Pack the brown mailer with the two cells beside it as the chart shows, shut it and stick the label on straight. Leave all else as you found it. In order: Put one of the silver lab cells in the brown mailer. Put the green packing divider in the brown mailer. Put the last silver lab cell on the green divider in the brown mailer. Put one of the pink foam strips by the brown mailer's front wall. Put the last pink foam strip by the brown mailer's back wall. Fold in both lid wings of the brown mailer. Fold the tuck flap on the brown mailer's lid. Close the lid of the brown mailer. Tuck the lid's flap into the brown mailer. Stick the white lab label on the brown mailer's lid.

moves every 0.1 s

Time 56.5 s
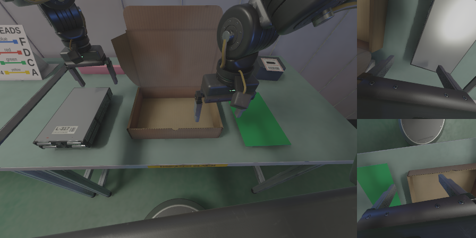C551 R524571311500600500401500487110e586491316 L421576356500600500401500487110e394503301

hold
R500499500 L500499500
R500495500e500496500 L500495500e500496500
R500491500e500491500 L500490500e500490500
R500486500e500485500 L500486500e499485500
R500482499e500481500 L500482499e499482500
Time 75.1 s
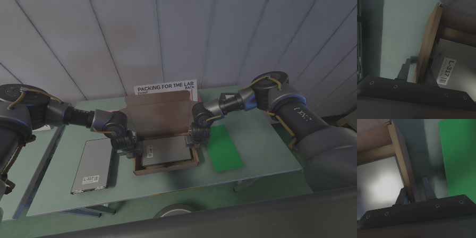C551 R518668338498598517599500515032e572568336 L440668326497599517599500514032e393562312

R502491499 L499489499
R500474500 L500474499
R500461500 L501461500
R500462500e500469504 L501462500
R501471498 L500471498
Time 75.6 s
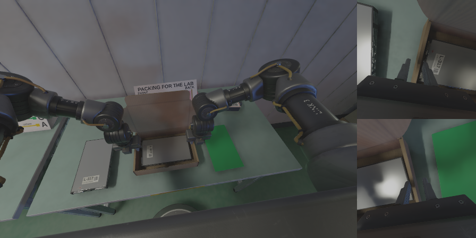C551 R518654338497598517599500515032e573558338 L440654326498598517599500514032e390553312

R505477492 L502477492
R511478484500501500500 L505479484
R518482471 L510482471500501501500
R522488462500501500500e502481500 L514487464
R517494472e498483502 L511493473500501500500
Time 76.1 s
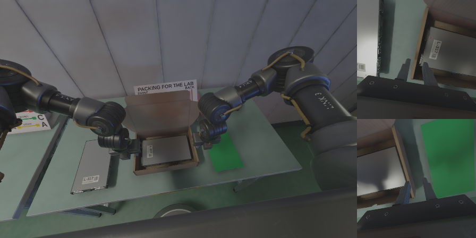C551 R526645326497598518599500514032e575550338 L444645314498598518599500514032e393546314

R507498488
R500500498
hold
hold
hold
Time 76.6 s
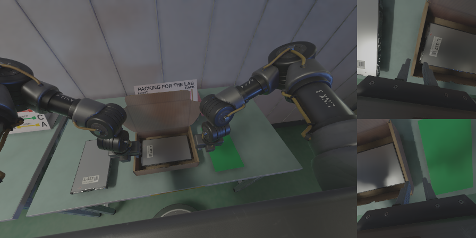C551 R527645324497598517599500514032e575547338 L444645313498598517599500513032e395546314

hold
R501500499 L502499499
hold
hold
hold
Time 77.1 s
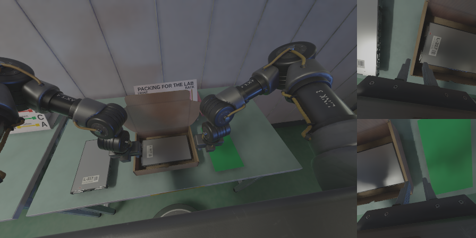C551 R527645324497598517599500514032e575547338 L445645313498598517599500513032e395546314

hold
B500500499
B500500493
B500500481
R501500500 L501500500 B500500467
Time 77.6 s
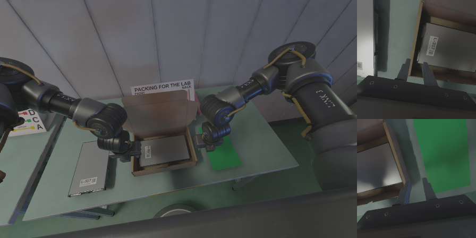C551 R527645324498598517599500514032e574547339 L445645313498598517599500513032e395546313

B500500455
R503500500 B500500444
R502500500500501500500 L502499500 B500500436
R501500499 B500500430
B500500427
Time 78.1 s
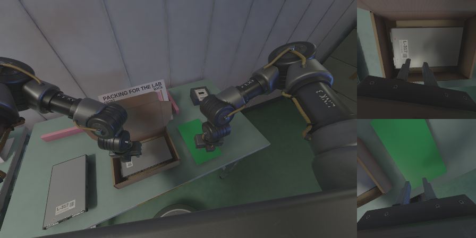C551 R527645324498598517599500513032e572547340 L445644313498598517599500513032e393546311

B500500425
L501500500 B500500428
B500500431
B500500437
L499500499 B500500446
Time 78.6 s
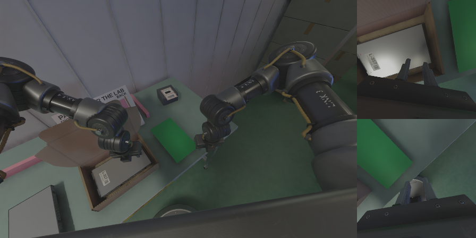C551 R527645324498598517599500513032e572547339 L445645313498598517599500513032e393546312

R499499500 B500500458
L498500499 B500500469
B500500481
hold
R498500500500499500500 L499500499
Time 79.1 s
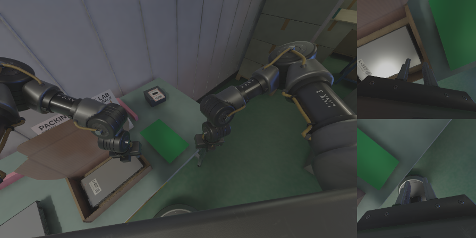C551 R527645324498598517599500513032e575547338 L445645313498598517599500513032e395546314

hold
hold
L500500500
hold
hold
hold
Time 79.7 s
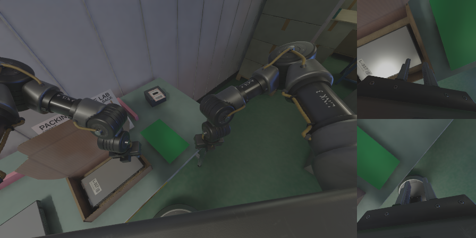C551 R527645324497598517599500514032e575547338 L445645313498598517599500513032e395546314

R504500494500504500500 L503500504500504500500
R508500487500508500500 L506500509500508500500
R513500479500512500500 L511500516500512500500
R515500475500515500500 L514499521500516500500
R513500474500517500500e477494503 L516499524500518500500
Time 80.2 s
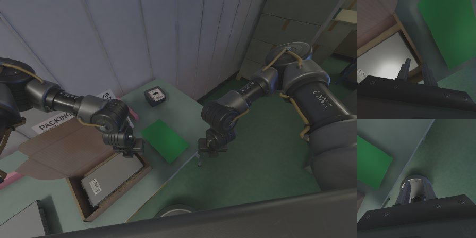C551 R531645317500598518600501498032e573548338 L448645319500599517600500498032e396546315

R511500474500518500500e467488503 L517499525500518500500
R507499476500518499500 L517500527500518500500
R504499478500518499500 L516500528501518500500
R500500480499519500500 L515500530501518499500
R497501483499519500500e460490497 L515500532500518499500
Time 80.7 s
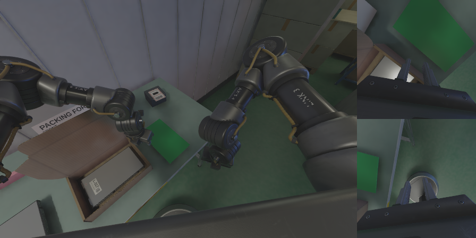C551 R535644305505598517594501467032e556545339 L457645332506598516594500466032e400546316

R492501488500518500500e462491496 L513501536500518500500
R486502493500518500500e470496496 L509502539501518500500
R478506500499517500500 L504506542501517500500
R472510508500516500500 L499509546500516500500
R468512516500514500500 L492512547500514500500
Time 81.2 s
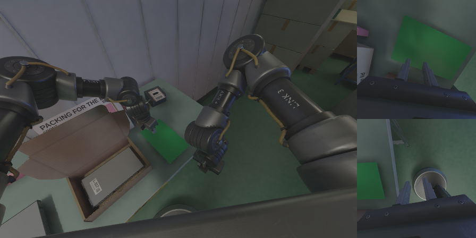C551 R526647303510598514580501440032e542544337 L460647353510599513580500439032e406548318

R465511522500511500500 L484511546501511500500
R463510527500508500500 L477510544501508500500
R463509530500505500500 L473509541501505500500
R470507526 L476508532
R479505520500501501500 L482505523500501500500
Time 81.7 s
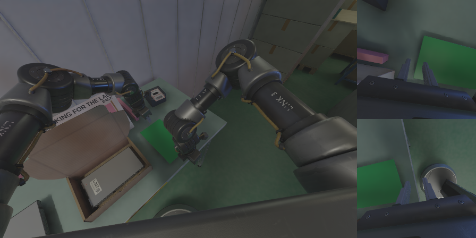C551 R509652316513598512571500430032e538546336 L450652374512598512571500430032e412553319

R489502511 L490502512
L496500504
hold
hold
R500500500
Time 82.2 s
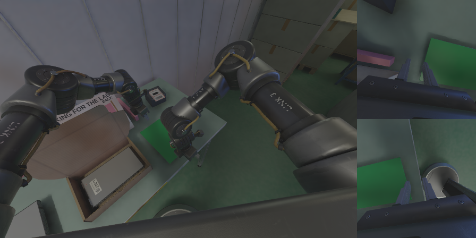C551 R506653319512599512571500430032e537547336 L447653377512599512571500429032e414554320

Re497497499
Le501496500
hold
R500502500 L501502500
R500516500 L502516498
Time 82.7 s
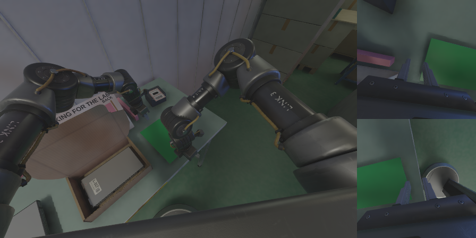C551 R506653319512599513571501430032e536545336 L447653377512598512571500429032e414553320

R500529501 L502529498
R500531502 L501531498
R499523502e500524498 L501524499
R499513501e504519499 L501513499
R498505500e506514500 L502505498
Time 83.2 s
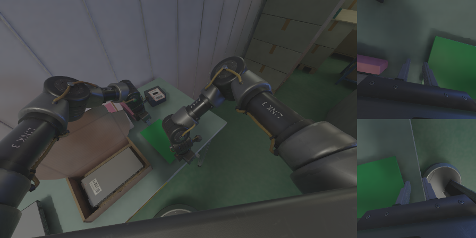C551 R505665319512599512571500430032e537557335 L448665376512599512571499429032e418562319

R498501502 L503501497
R496501504 L504501495
R497500505501500500500 L503500496500499499500
R496500504 L503500497499500499500
R497498503 L504498497
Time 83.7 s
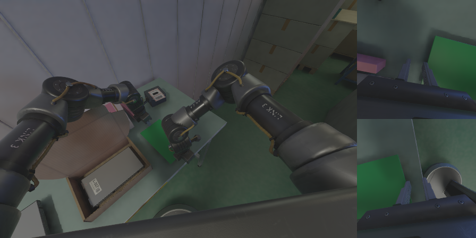C551 R504665321512598512571500430030e537559335 L448665375512598512572500430030e417562319

R497495503501500501500 L505496497499501499500
R498488503 L505490497
R498483501 L506485496
R504484495 L511485489
R511487488501499501500 L517488481499500499500
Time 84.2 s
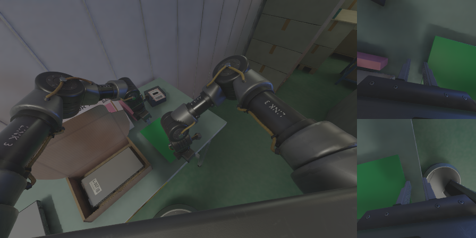C551 R505660319512598513571500430030e538555336 L450660374512598513571500430030e415558320

R522487480501498501500 L525487470499499499500
R529484474501496501500 L531484461499497499500
R533481473501494501500e509485503 L530481455499495498500
R533479475501492501500 L526480452499492498500
R530478480501489501500 L519479451498489498500
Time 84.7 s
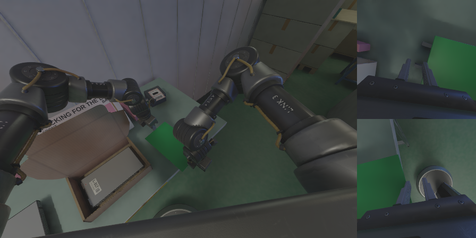C551 R520652307511598514577500436030e542550337 L460652357511598514577501436030e408551319

R527479487501486501500e509480502 L512480452498487498500
R522486496500484501500e513486503 L505487454498485498500
R516494502501482501500e519495503 L500495456498483499500
R509500508501481501500e522503503 L495501459498482499500
R504499514501481501500e525500503 L492499464499482499500
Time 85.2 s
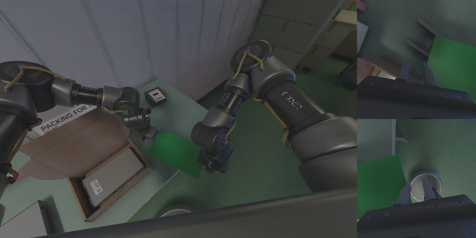C551 R532648304507599516591500460030e551547339 L460648336507598517592500460030e403550317

R499500517501482501500 L490502465498482498500
R494497520501482502500 L489498469498482498500
R489499523501481502500e532505501 L488499470498482499500
R486500525501481502500 L488500472499482499500
R483499526501481502500 L488500475499482499500
